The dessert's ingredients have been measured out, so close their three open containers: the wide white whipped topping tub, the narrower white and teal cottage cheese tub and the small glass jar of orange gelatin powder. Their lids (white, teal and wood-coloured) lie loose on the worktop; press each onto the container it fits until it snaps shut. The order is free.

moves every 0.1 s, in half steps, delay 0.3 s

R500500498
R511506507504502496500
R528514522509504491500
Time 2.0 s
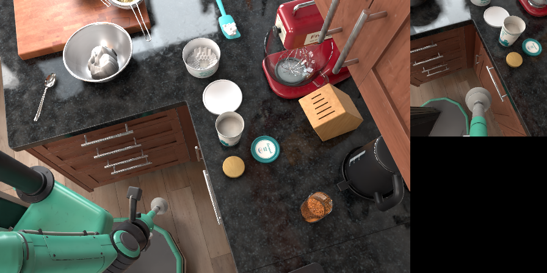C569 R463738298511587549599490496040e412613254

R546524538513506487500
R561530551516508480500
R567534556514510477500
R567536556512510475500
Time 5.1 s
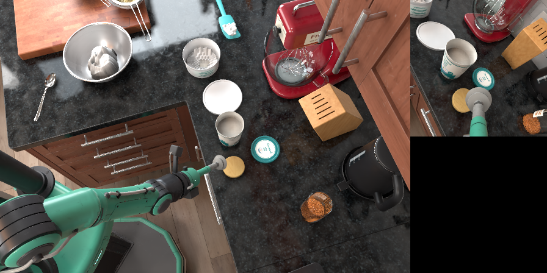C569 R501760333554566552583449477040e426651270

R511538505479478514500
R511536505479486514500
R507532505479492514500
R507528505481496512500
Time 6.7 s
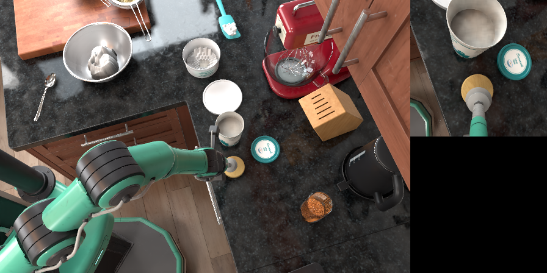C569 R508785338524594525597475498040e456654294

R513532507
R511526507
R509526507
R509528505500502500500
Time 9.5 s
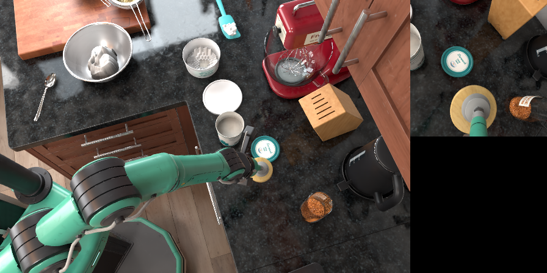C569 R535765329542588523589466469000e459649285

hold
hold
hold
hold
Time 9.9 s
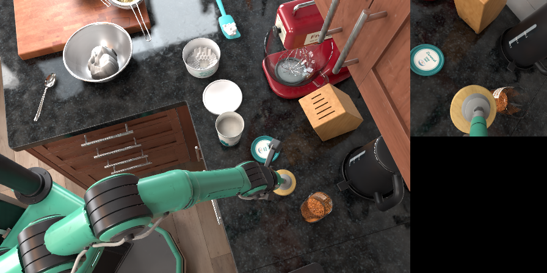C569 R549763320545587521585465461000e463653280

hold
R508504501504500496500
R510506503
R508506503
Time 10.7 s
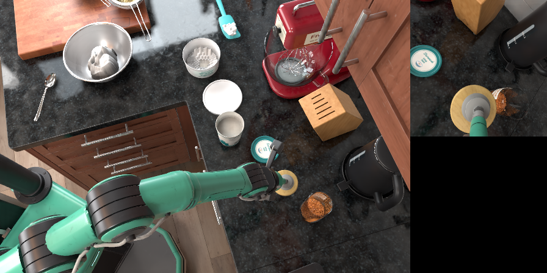C569 R550763320546586521585464461000e464653280

R545504484500506498500
R562506474500508498500
R573508465502510498500
R575508461502510498500
R575508461500510496500
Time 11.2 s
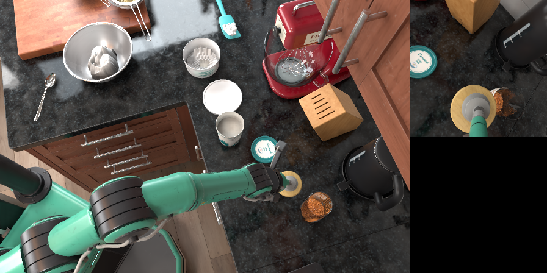C569 R554763318546586520584464459000e465656279

R565512468500508496500
R554520475502506496500
R535524489501504494500
R520522496
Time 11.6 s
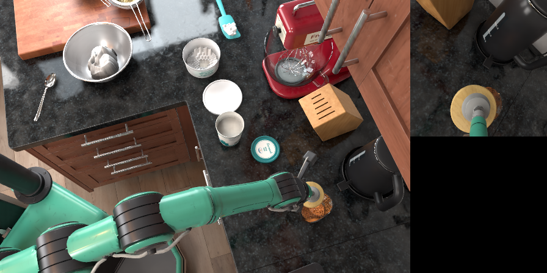C569 R569765310546587516581465453000e471669276

R506516499
R500510500
R498506500
R498506498
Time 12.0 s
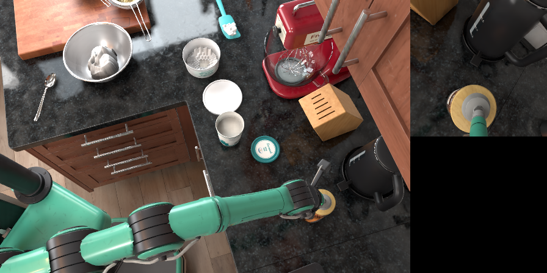C569 R575769307547587514580465451000e474680274

R500506500
hold
hold
hold
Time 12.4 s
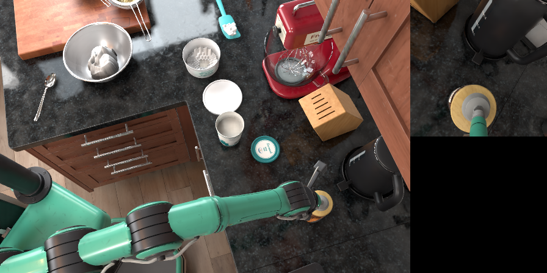C569 R573770306548587514579465451000e473678274

R508502501500500502530
hold
hold
hold
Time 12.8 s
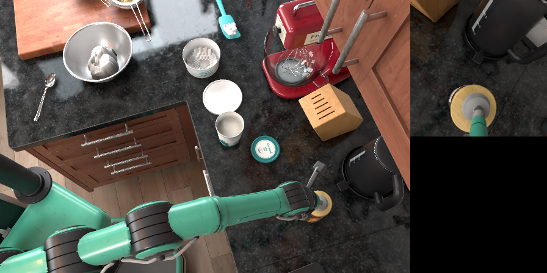C569 R573770306547587514579465451000e473677274

hold
R492498499
R494504497500500498500
R498512498
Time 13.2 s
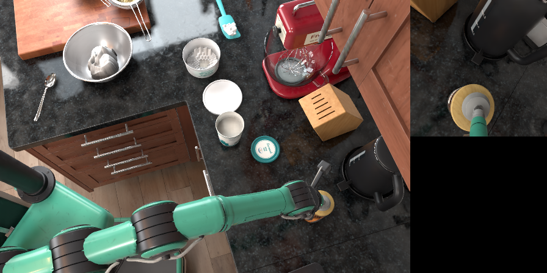C569 R575771306546588514580466451040e473678274

R500520500
R498524498
R494524497
R488528495
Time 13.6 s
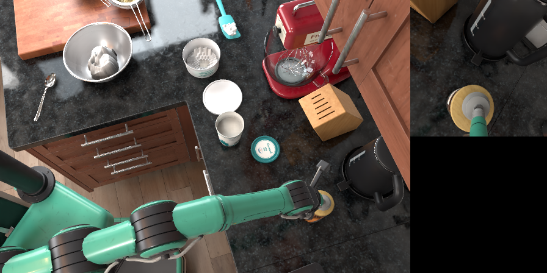C569 R575771307547587514580465451040e473678274

R484534495
R481542494
R479546494
hold
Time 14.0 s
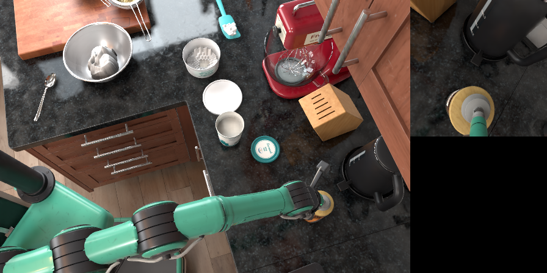C569 R576772307548587514579465451040e474680274

hold
hold
R488536495
R492524497
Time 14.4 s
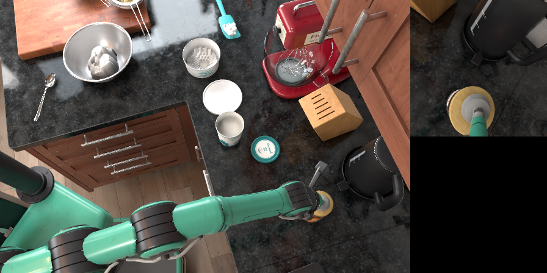C569 R575772307548587514579464451040e474679274

R494506497
R494486497502500498500
R484462495501500494500
R468448497503498490500
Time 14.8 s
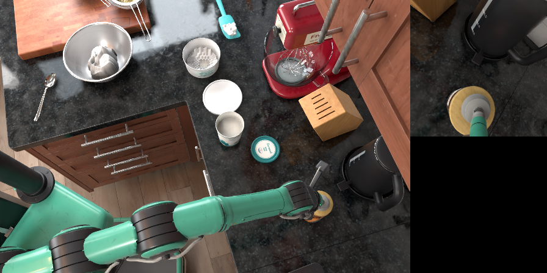C569 R575772307547587514580465451040e474680274

R455436516505496486500
R449432537507492483500
R445432553506490479500
R443436557506488479500
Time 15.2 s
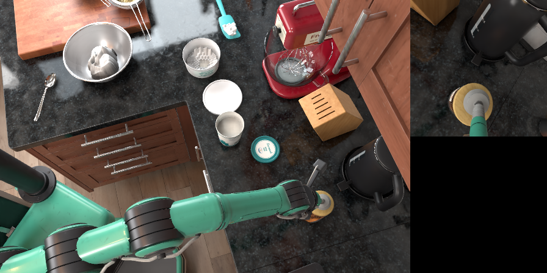C569 R572766306549586515579463451040e471667274

R443436561507486483500
R447434561507486487500
R449434563505488489500
R451434563503488492500
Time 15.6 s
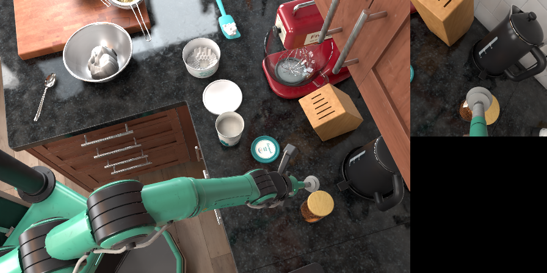C569 R561751317560576523576454454040e462648276

R450432565502488496500
R450430565502486498500
R449432561502486498500
R447432559502486498500
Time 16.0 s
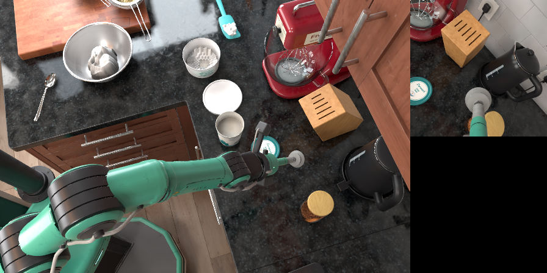C569 R550737330564570533576449460040e452636279

R447432559502486498500
R449436555502488498500
R469460533
R489488509500498500500
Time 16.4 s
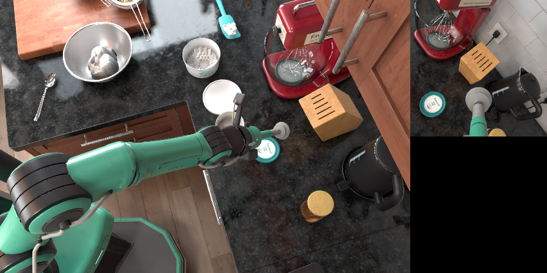C569 R539722344562568540579448467040e442628280

R498500500
hold
hold
R498498498
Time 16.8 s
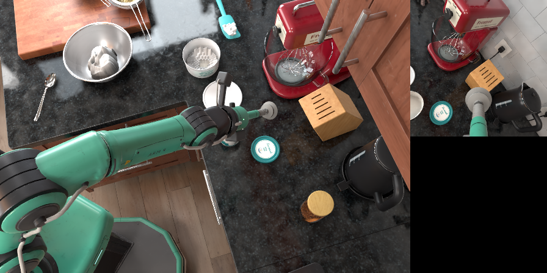C569 R532713351560567544580447471040e436624280

hold
R500500498
R500510496e502514502
R500520496e502526502
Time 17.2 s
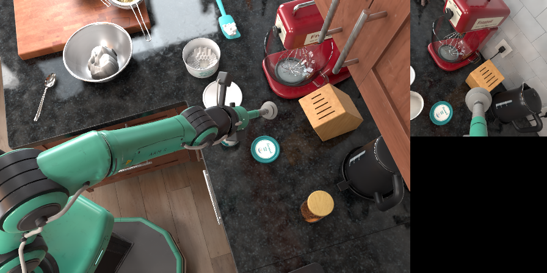C569 R532713352560567544580447472040e436624280

R500530496e502536502
R500538498e504542502
R498548496e506546503
R498550496e507546505
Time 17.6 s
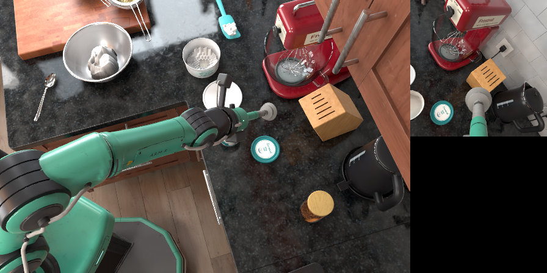C569 R532716352560567544580447471040e437627280

R500544496e504544504
R500538498e504544502
R500538498e502544502
R500536498e502542502
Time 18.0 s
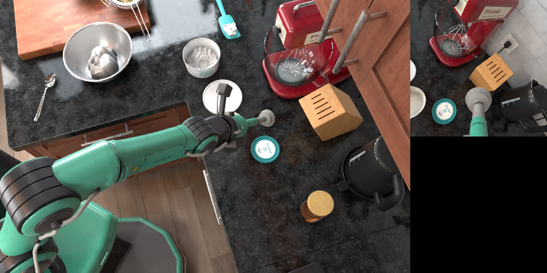C569 R532726352560567544580447472040e437636280

R500536496e502542502
R500540496e502544502
R498540496e502544502
R498536498e502542502
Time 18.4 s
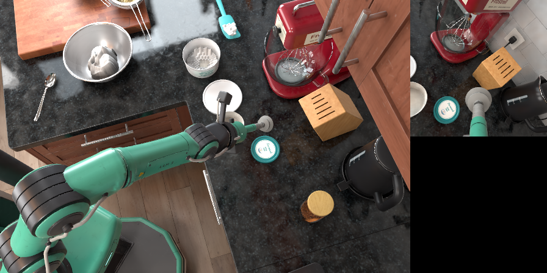C569 R532735352560567544580447471040e437645280

R500536498e502542502
R500536498e502542502
R500540496e502544502
R500538498e502544502
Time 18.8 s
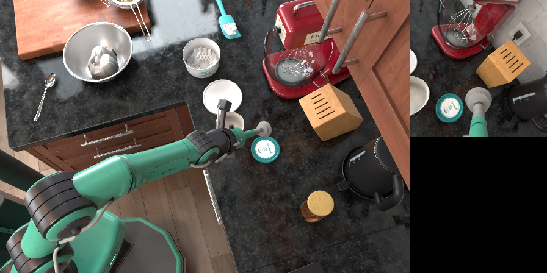C569 R532744352560567544580447471040e437654280

R500540498e502544502
R498538498e502542502
R498534496e502540500
R500526496e500538498
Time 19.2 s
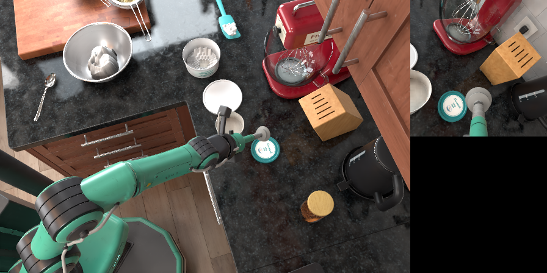C569 R532753352560567544580447471040e437663280

R500516496e500528500
R500504498
hold
hold
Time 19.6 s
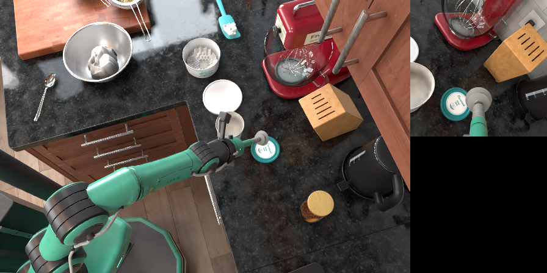C569 R532761351560567544580447472040e437672280

hold
hold
R502522500495500507500
R506546501489500515500
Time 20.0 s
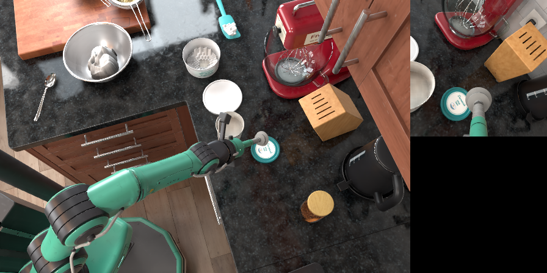C569 R532762352560567544580447471040e436673280

R511566505484500522500
R511576505482500526500
R509582507480500528500
R511582505480498528500
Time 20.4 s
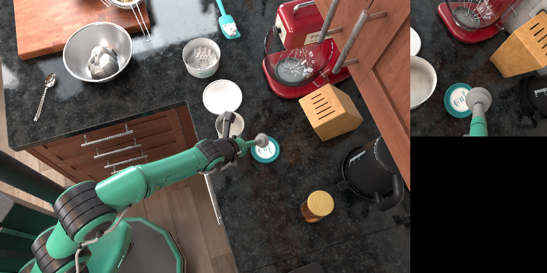C569 R533769352555574540584452474040e439676282

R511582507480498528500
R511578507482500526500
R509562507489500517500
R511542507497500506500
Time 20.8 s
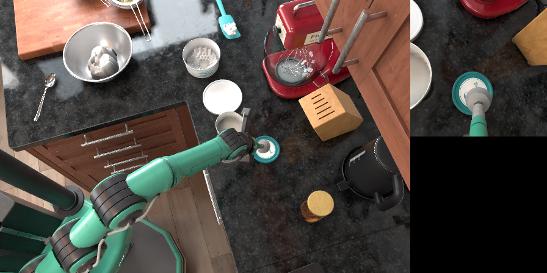C569 R535787354537589528593467481040e450690290

R511528507
R511528507
R509530507
R509530505
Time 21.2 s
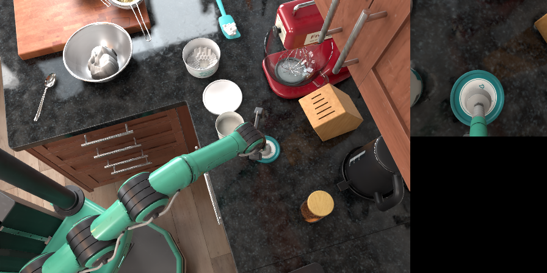C569 R538799356527594521596476484040e458708295

R506520503
hold
hold
hold
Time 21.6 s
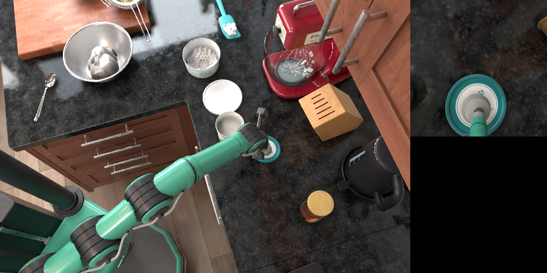C569 R540803358527594521596476483040e460717297

R498514498500500500460
hold
hold
hold
hold
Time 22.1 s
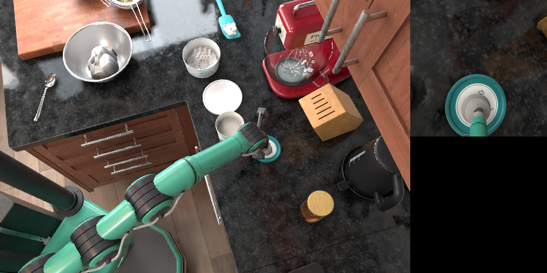C569 R540803358527594521596476484040e460718297

R500514498
R500498498
R495470494502500496500
R493432495503500494500
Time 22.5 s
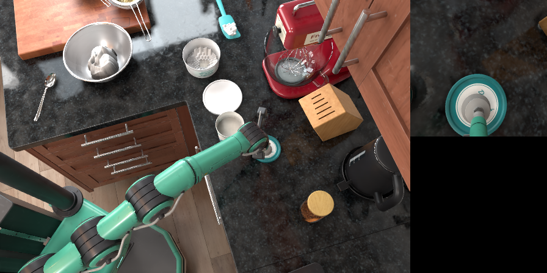C569 R540803358526594520596477484000e461720297

R489406491506500495500
R487402487504500496500
R487400487504500496500
R475408494505498493500
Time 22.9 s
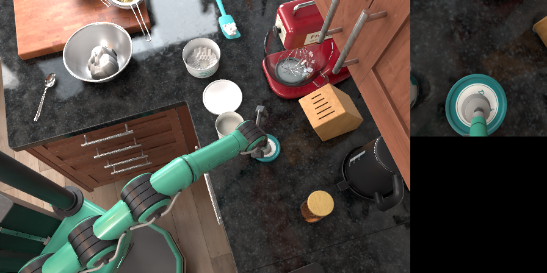C569 R539796357528594521596475484000e459711296

R458422504509496489500
R435448510509492489500
R417476510505488491500
R428496504504490496500
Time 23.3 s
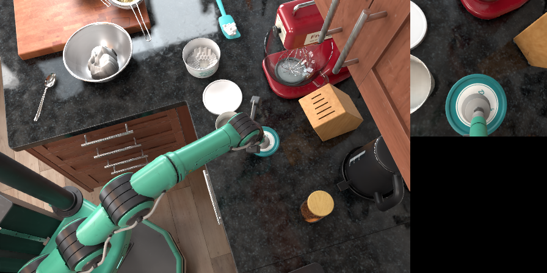C569 R535775355531592524595473483000e452694291

R466502501
R496504500
hold
hold
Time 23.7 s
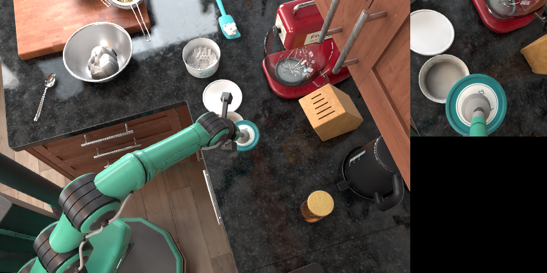C569 R518768357534589529594468489000e440679287

hold
R502500500504500496500
R500498500
hold
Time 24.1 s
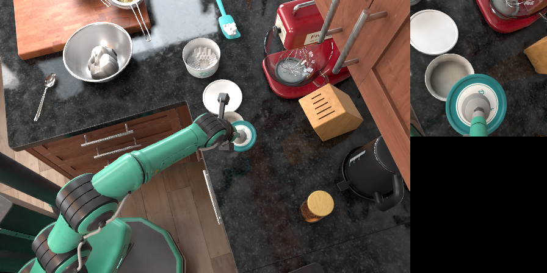C569 R518768357533590530594469489000e439678287

hold
hold
R493504515502498498500
R481508530502494498500
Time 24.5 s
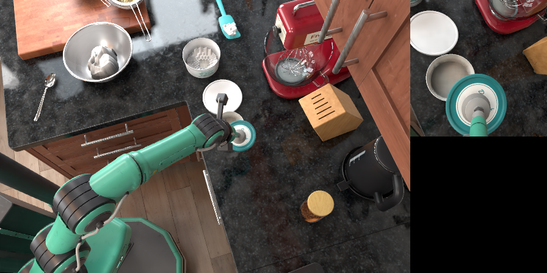C569 R517768357534589530594468489000e439678286

R470510541502490498500
R466512545502490500500
R473518539502492500500
R484524528502494500500
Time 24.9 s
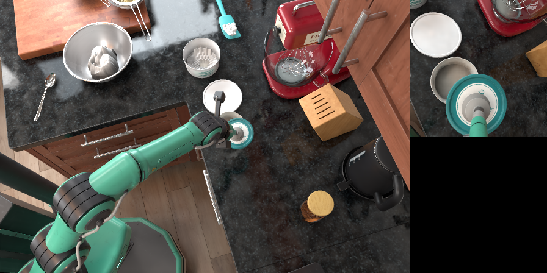C569 R515769360534589531594467491000e438678288

R495524516
R505520510
R511512507
R513506509
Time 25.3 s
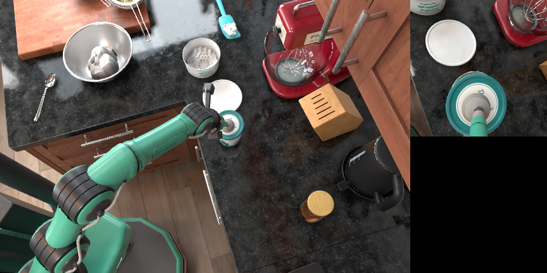C569 R508772368531589533595468497000e437680292

R513502511
R511502511
hold
R506502503
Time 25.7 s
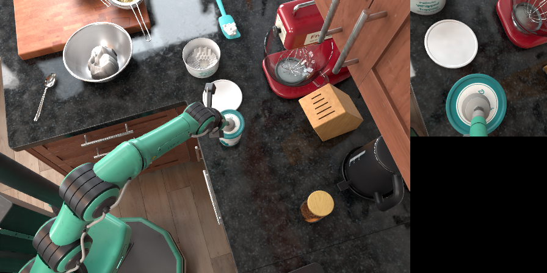C569 R510775370531589533595468497000e439683294

R506500503
hold
R504502502500500498530
hold
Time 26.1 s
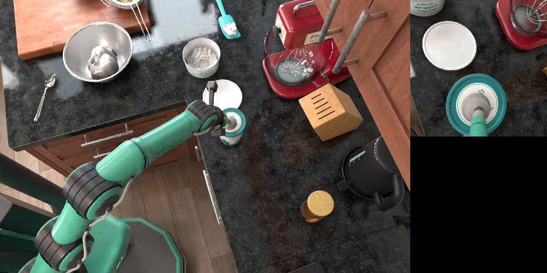C569 R511775371531589533595469497000e439684294

R504500502
hold
R500504496502500500500
R497508494
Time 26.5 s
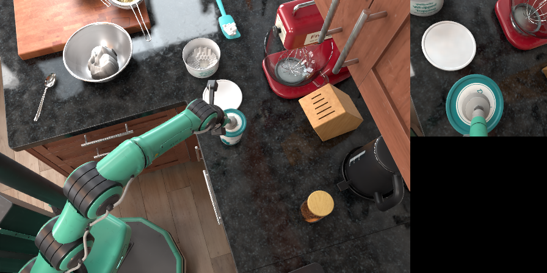C569 R511775371531589532595468497040e439684295

R497518494
R495526492
R493532491
R491536489
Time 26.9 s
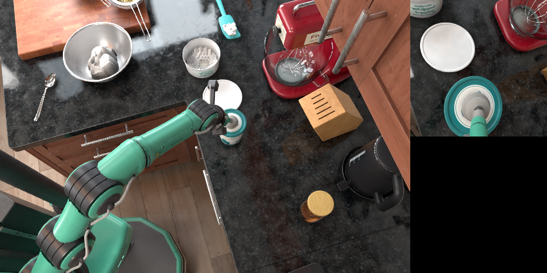C569 R512775372531589533595468497040e439684294

R489542485
R489544485
hold
hold
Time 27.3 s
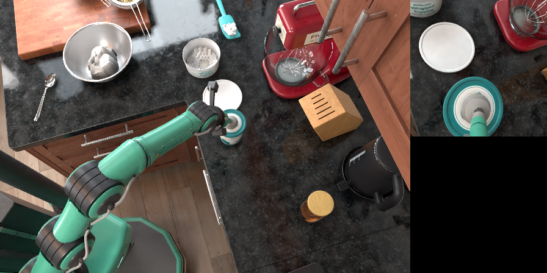C569 R512776372532588534594467496040e439684295

R491534489
R493522491
R493504489
R489482487502500498500
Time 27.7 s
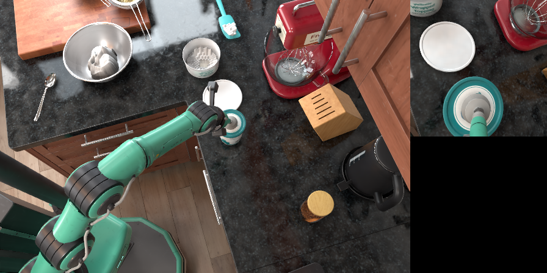C569 R511776372532589533595468497040e440684295

R483460487505498493500
R476452496509496491500
R475456532515492487500
R476468570519490484500
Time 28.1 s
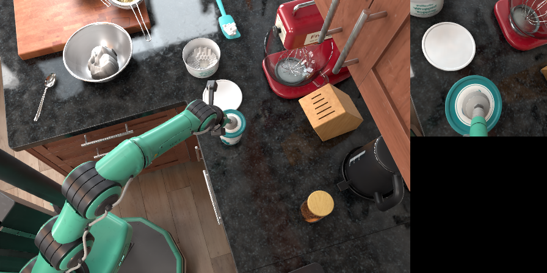C569 R510773371532589533594467497040e438682293

R478480588521488484500
R476482591521486484500
R472480589522486482500
R471482581521488484500
